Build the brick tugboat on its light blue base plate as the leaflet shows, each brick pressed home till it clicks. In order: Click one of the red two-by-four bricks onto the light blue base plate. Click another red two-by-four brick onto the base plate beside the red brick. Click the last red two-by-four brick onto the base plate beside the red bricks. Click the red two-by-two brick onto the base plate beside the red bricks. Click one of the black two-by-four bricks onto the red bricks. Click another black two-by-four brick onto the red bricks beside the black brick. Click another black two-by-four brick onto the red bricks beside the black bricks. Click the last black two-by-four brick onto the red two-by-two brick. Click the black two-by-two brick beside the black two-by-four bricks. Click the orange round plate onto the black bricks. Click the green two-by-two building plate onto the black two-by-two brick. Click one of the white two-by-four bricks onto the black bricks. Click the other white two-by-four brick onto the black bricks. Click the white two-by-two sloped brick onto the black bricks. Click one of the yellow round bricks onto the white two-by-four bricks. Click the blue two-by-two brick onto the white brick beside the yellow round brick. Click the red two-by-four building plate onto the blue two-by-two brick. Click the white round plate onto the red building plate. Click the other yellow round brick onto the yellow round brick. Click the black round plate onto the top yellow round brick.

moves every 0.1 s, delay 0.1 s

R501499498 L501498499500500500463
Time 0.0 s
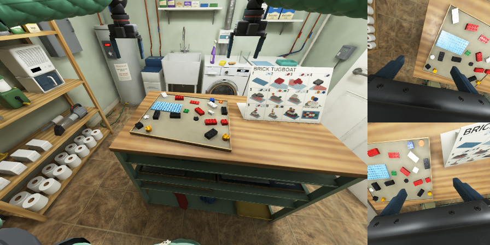C541 R568536406500600500600500493110e653499313 L436539417500600500600500493110e353502322

R500492498 L506504501
R500482499 L513513505
R500470499 L522523509
R501460499e487487504 L529531513500499500500e524508526
R501454499e485483504 L534537515e528509529
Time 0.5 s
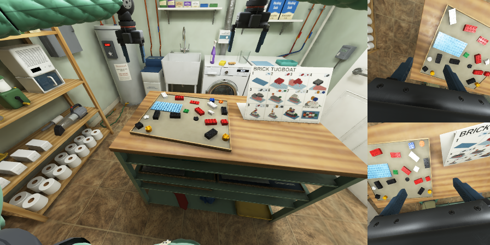C541 R568527406500600500600500493110e651497313 L442546420500600500600500493073e356503326

R501450498e483482504 L536538516501499500500e530511531
R500451498e482484505 L537539516501499500500e532514532
R501456498e483486506 L535538516e533515531
R500462498e484489506 L536539516500499500500e534517531
R500472499e485488504 L535538516e535518530
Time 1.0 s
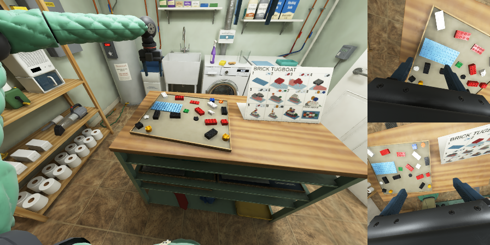C541 R568504406500600500600500493110e645487311 L460567429500600500600500495073e369508339

R500483499e488490503 L536540517501499500500e537520530
Re492495504 L537539517e539521528
R500497498 L536539516501499500500e540523528
L535539516500499500500e540524526
L534537516e540524524
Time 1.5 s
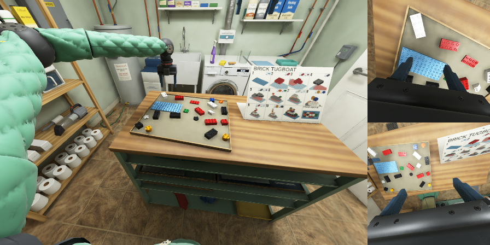C541 R568498406500600500600500493110e642482310 L479588439499600500600501497073e385515351

L533535515501499499500e540525523
L527529512e535524519
L519521509501499500500e528520514
L511512505e521514510
L504504501
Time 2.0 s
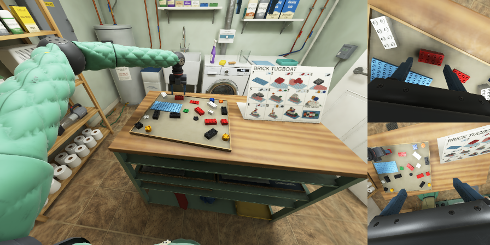C541 R568498406500600500600500493110e642482309 L493604446499600500600501498073e400524360

hold
hold
hold
hold
hold
R498497498 L498497498
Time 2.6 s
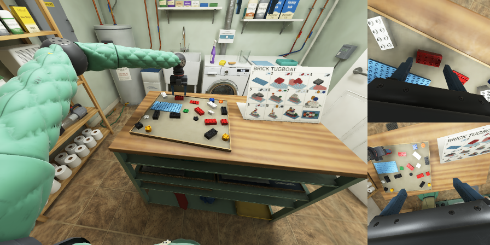C541 R568498406500600500600500493110e642482310 L493604446500600500600500498073e401525361

hold
hold
hold
hold
L500507501
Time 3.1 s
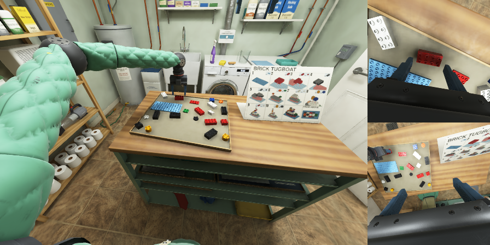C541 R568498405500600500600500493110e642482310 L493604446500600500600500498073e401525360

L500515503500500499500
L499518502
L499513501500500500460
L499506499500500500460
L499501498500500500460
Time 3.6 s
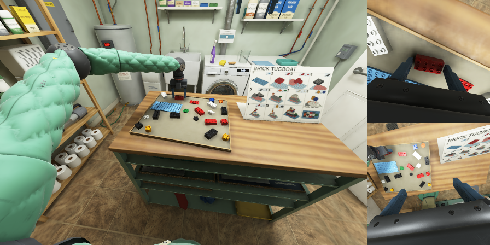C541 R568498406500600500600500493110e642482310 L493611447500600500600500498072e402529361

L499498499500500500460
L499496499500499500490
L498487498500495500490
L495477496500490500490e503492499
L485477489500479500500e492489495
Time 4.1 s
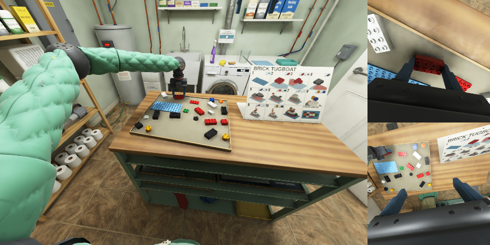C541 R568498405500600500600500493110e642482309 L493608446500600500600500503062e401528361

L474482480500467500500e479488490
L467492475500461500500e471492487
L466497474500461499500e472494487
L466502474500461500500e473496487
L466502475499461500500e474496486
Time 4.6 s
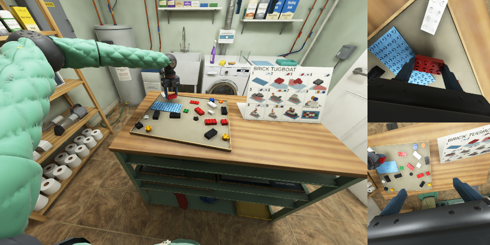C541 R568498406500600500600500493110e642482310 L479603436500600500581499559062e388520354

L466502474499460500500e474495485
L467503474500461500500
L472502478500467500500
L479503483500475500500
L489501491499485500500
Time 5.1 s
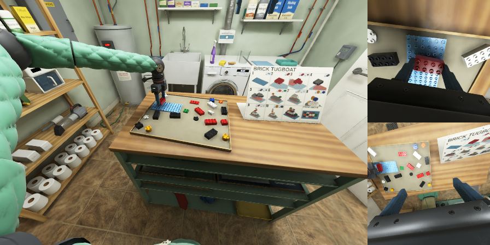C541 R568498406500600500600500493110e642482310 L464605424501600500529500596062e372516344

hold
L500499499
hold
hold
hold
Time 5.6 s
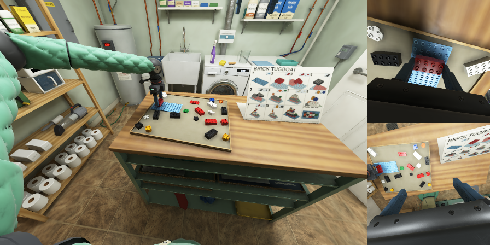C541 R568498406500600500600500493110e642482310 L462606423500600499520501598062e369516342

L501497498
hold
hold
hold
L500502499
L500505499e508504507
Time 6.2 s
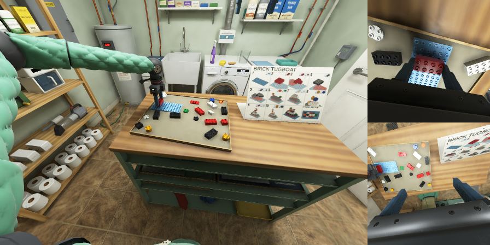C541 R568498406500600500600500493110e642482310 L462606423500600499520501598062e369516342

L500507499
L501506500501500500500
L501506499
L500506499
L500509499
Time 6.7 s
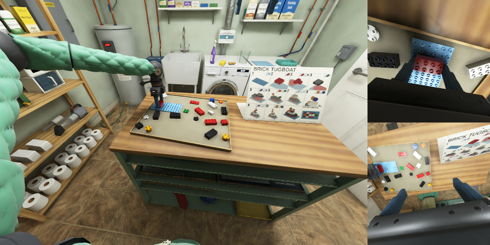C541 R568498406500600500600500493110e642482310 L462609423500600500520500598062e370516343

L500511499500500500500
hold
hold
L500506499
L500502499500501500500
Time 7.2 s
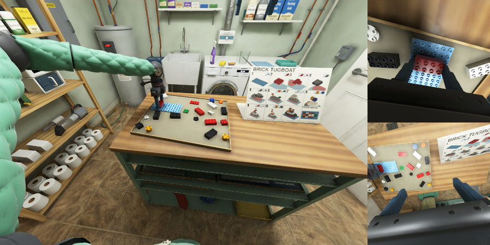C541 R568498406500600500600500493110e642482311 L462609424500600500521500598062e371517345

L499501499
L499501500
L499502499
L500504498
L500507498
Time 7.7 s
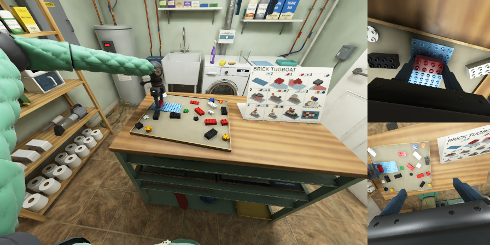C541 R568498406500600500600500493110e642482310 L462609423500600500521500598062e370517343

L500509498
L500510498
hold
hold
hold
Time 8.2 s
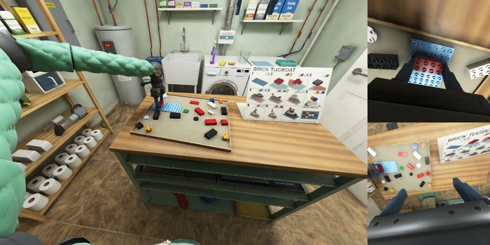C541 R568498406500600500600500493110e642482311 L462610424500600500521500598062e370518344

L500503498
L500499498500500500511
hold
L500498498
L500497498e507501505
L500495498
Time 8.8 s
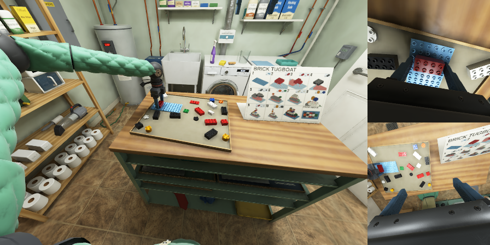C541 R568498406500600500600500493110e642482310 L462610423500600500521500598073e370518343

L501485498500501500500
L505475497500503500500
L520476489500511500500e513494506
L538484478500519500500e521495511
L550493471500523500500e527498516
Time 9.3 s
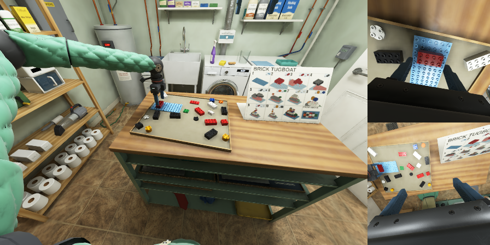C541 R568498406500600500600500493110e642482310 L465603422500600500527500596073e371514343

L551498471500523500500e530501518
L552501471500524500500e532503519
L551501471500524500500e533505519
L551500471500524500500e535505519
L550500470500524500500e536505518
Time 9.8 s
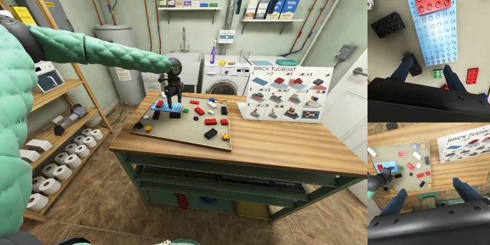C541 R568498406500600500600500493110e642482310 L491602407500600500565500576073e384511349

L552500469500524499500e539505518
L550500471499524499500e539506517
L551500470499524500500e541507517
L550501471500524500500e543510517
L548501472500523499500e542509515
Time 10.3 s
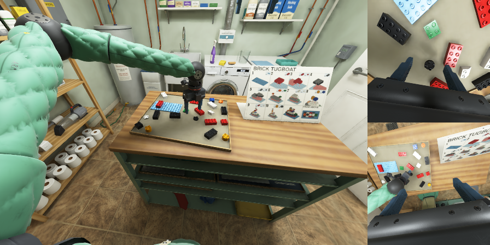C541 R568498406500600500600500493110e642482310 L518603393500600500591500542073e402511357

L545502474500521499500
L536502478500517500500
L524502485500512500500
L511500492
L503499497500502499500
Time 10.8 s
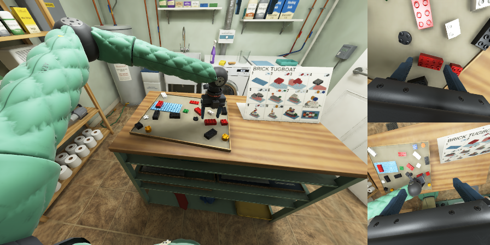C541 R568498406500600500600500493110e641482310 L538605381499600500600501509073e419513362

L499498499
hold
hold
L499499499
L498500499
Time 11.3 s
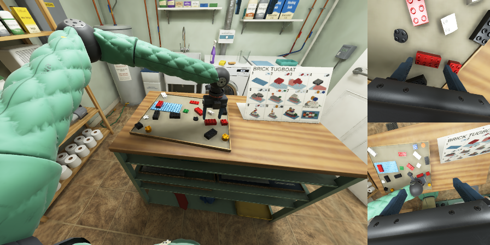C541 R568498406500600500600500493110e641482310 L540605381500600500600500507073e420514362

hold
L498499500
hold
hold
hold
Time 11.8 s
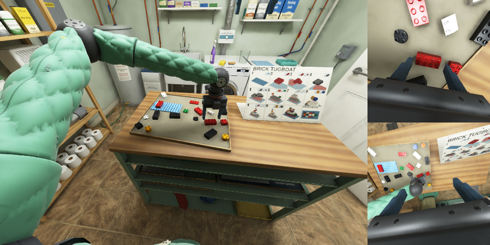C541 R568498406500600500600500493110e641482310 L539605381500600500600500507073e419514362

L499507498
L499514498e506511504
L498516498
L499512499500499500460
L499506498500499500460
L499501498500500500460
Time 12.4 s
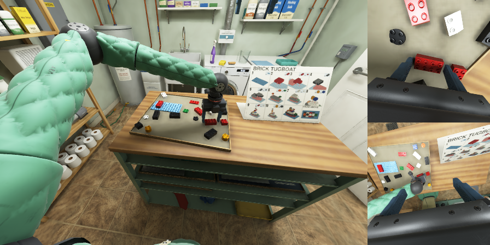C541 R568498406500600500600500493110e641482310 L539611381500600500600500508067e420516363

L499499499500500500490
L499497499500500500490
L499487499500499500490
L496477501500496500500
L483474509501488500500e487491495
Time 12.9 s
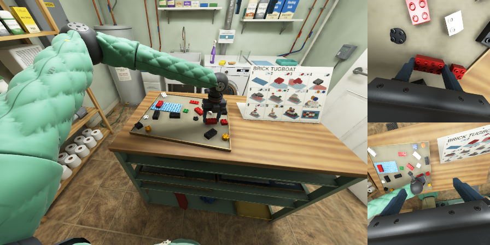C541 R568498406500600500600500493110e641482310 L539608380500600500600500509062e420516363

L468478517500481500500e476490492
L458486523500478500500
L453493527500476500500
L453496528500476500500e468504492
L452497528500476500500e469502491
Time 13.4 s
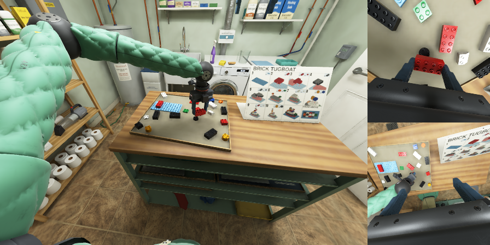C541 R568498406500600500600500493110e641482310 L521601391500600500590500543062e406511358

L452497527500476500500e471503491
L453497526500476500500e474505492
L453497526500476501500e474505491
L452497527501476501500e475506491
L451497528501476500500e477506491
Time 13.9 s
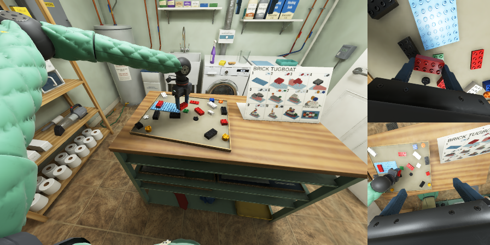C541 R568498406500600500600500493110e642482310 L497600406500600500563500577062e389510352

L453498527500477500500e480506492
L454498526500477500500e483507494
L458500523500479501500e487508496
L468501518501484501500e492507498
L477503513501488500500e497508501
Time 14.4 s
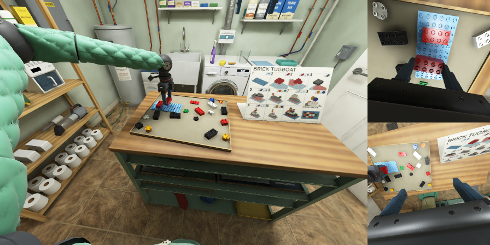C541 R568498406500600500600500493110e642482310 L474600419500600499528501596062e377511345

L489501506500494500500
L496499501500498500500
R500499498
hold
hold
hold
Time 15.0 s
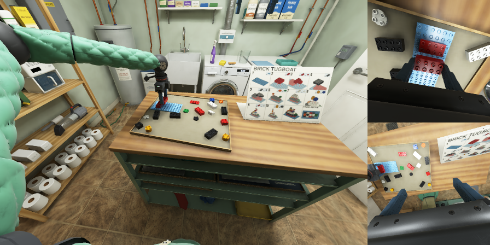C541 R568498406500600500600500493110e642482310 L470601421500600500521500598062e374512344

L501499499
hold
L501498499
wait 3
L500504499
L500510499
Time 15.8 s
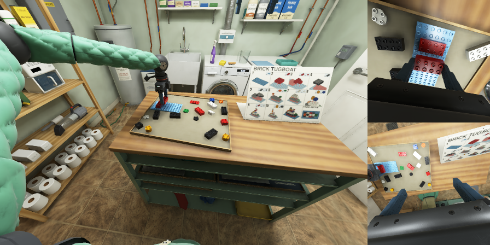C541 R568498406500600500600500493110e642482310 L470601421500600500521500598062e375512344

L499512499
L499509499
L499507499
L499506499
L499506499
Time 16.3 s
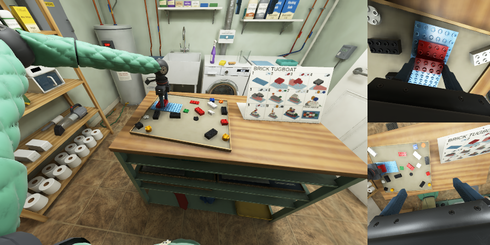C541 R568498406500600500600500493110e642482310 L470607421500600500521500598062e375514345

L499505499
L499506499
L500507499e508506507
L500509499
L500511499
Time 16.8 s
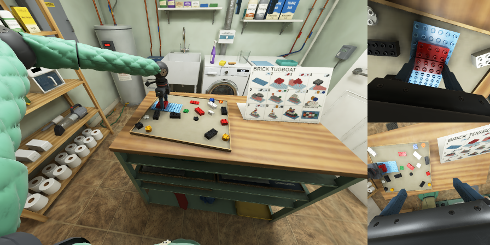C541 R568498406500600500600500493110e642482310 L470609422500600500521500598062e375516346

hold
hold
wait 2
L500504499
L500500499499499500511
L500499499
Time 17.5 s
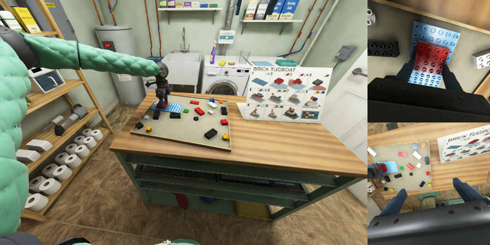C541 R568498406500600500600500493110e642482311 L470610422500600500521500598062e375516347

hold
L500498498500500500500
L499495498
L499486498500501500500
L502478498500504500500
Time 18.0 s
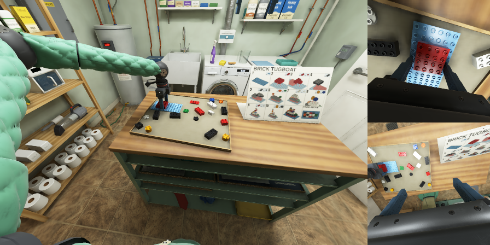C541 R568498406500600500600500493110e642482310 L470609422500600500520500598073e375516346

L512477496500517500500e510497505
L522484493500530500500e516500509
L529491491500537500500e520505513
L532497490500539500500e521510515
L533500490500538500500e523511516
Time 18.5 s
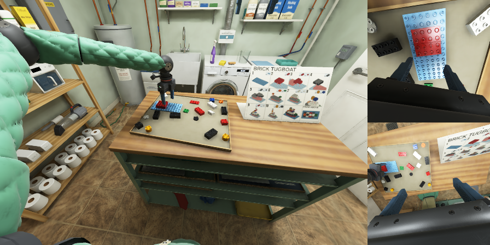C541 R568498406500600500600500493110e642482310 L479602419500600500560500580073e378513347

L531501490500537500500e522511515
L532501490500538500500e524513516
L531500490500538500500e524512515
L531501490500538500500e523512514
L531501490500537499500e524512514
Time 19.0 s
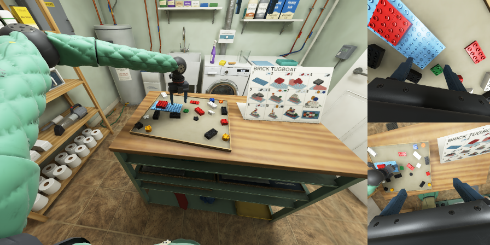C541 R568498406500600500600500493110e642482310 L495602415500600500597500524073e388516353

L532501490500538499500e525513514
L531500491500537500500e527513514
L531501490500538500500e526513513
L531501491500537500500e528513513
L531501490500538500500e528512512
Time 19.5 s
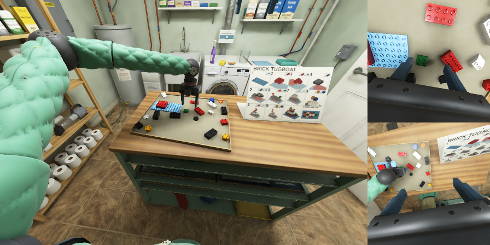C541 R568498406500600500600500493110e642482310 L512604410500600500590500457073e398520358

L530501490500537500500e527513511
L526501491500532499500e524513510
L521501493500526499500
L511499496500516500500
L503499498
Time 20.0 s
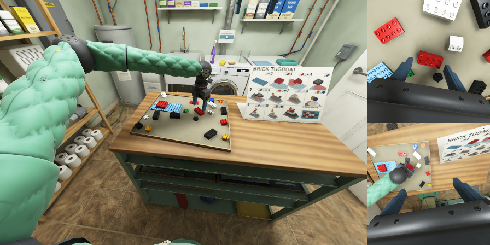C541 R568498406500600500600500493110e641482310 L526605406500600500554500416073e409523363

hold
hold
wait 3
L498499499
hold
hold
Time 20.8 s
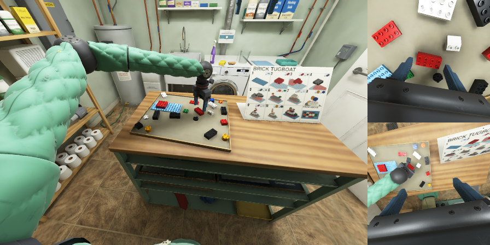C541 R568498406500600500600500493110e641482310 L526605406500600500552500415073e410524363

hold
L499506498
L499514498
L498516498
L499510499501500499460
L499505499501500499460
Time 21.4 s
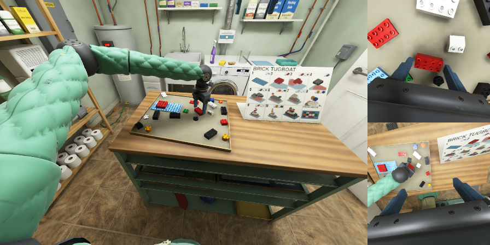C541 R568498406500600500600500493110e641482310 L526610406499600500552500415073e410527364

L499501499500500500460
L499499499500500500460
L499496499500500500490
L498486499500502500490e503497500
L494475501500505500490e499493498
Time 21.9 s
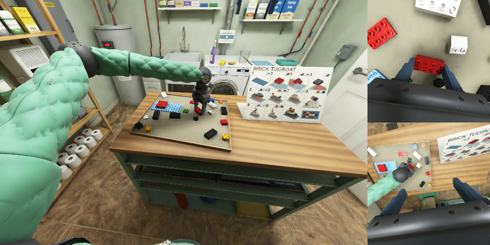C541 R568498406500600500600500493110e642482310 L526611406500600500552500415062e409528364

L479472505500512500500e486495495
L461476510500518500500e472500492
L448485514500522500500e463506490
L445493515500523500500e462510489
L445497515500523500500e463511488
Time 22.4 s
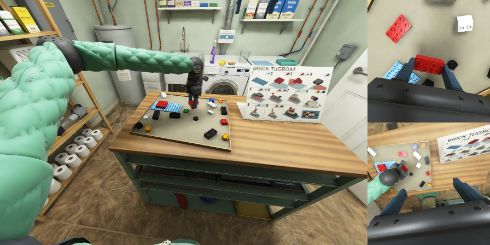C541 R568498406500600500600500493110e641482310 L512601410500600500530500405062e397524359

L446497514500523500500e466511488
L446497514500523501500e467511487
L450499513500521501500e473511489
L461501510500517500500e481510492
L473502507500512500500
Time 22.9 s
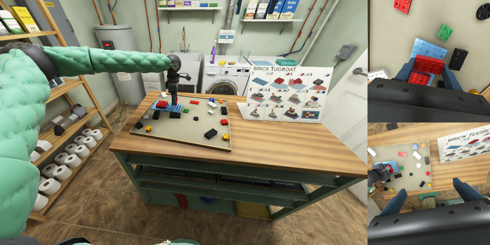C541 R568498406500600500600500493110e642482310 L485600418500600500490500401062e378527351

L486502503
L496500501
hold
hold
hold
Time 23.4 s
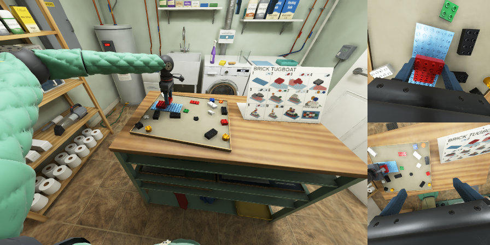C541 R568498406500600500600500493110e642482310 L478601420500600500479500402062e374528349

hold
hold
L501498499
hold
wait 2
L499504499
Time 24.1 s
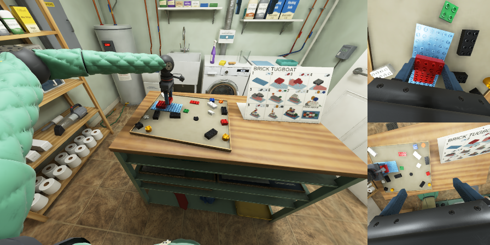C541 R568498406500600500600500493110e642482310 L478601420500600500480500402062e374528349

L499510499
L500512499
L500509499
L499507499
L498507499
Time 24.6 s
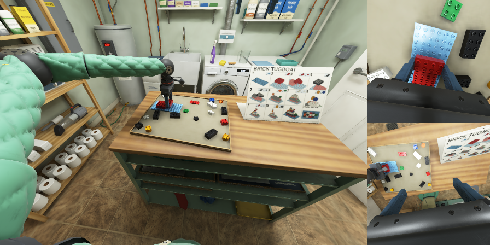C541 R568498406500600500600500493110e642482310 L478606420500600500480500402062e374531349

L499506499
L499505499
L500506499
L500507499
L500508499e507505505
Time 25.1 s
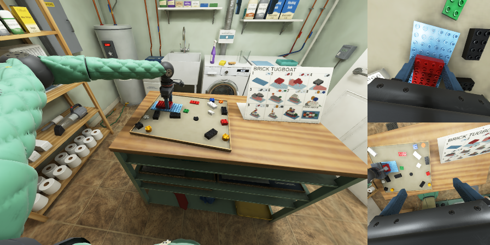C541 R568498406500600500600500493110e642482310 L478609420500600500479500402062e374533350

L500510499
L500511499
hold
hold
hold
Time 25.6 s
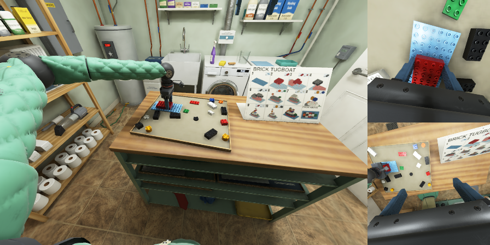C541 R568498406500600500600500493110e642482311 L478610421500600500479500402062e374533351

L500504499
L500500499500500500511
L500499499
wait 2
L500495497
L500486498
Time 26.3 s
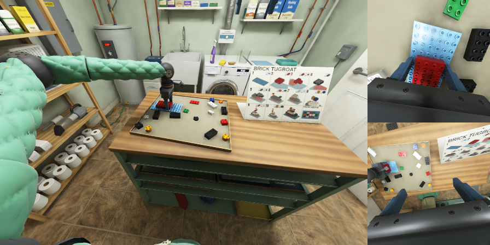C541 R568498406500600500600500493110e642482310 L478610420500600500479500402073e374533349

L502478497
L516477491500498500500e513493506
L532483483500496500468e523492511
L545490478500496500500e530494515
L547496476500495500500e534498517
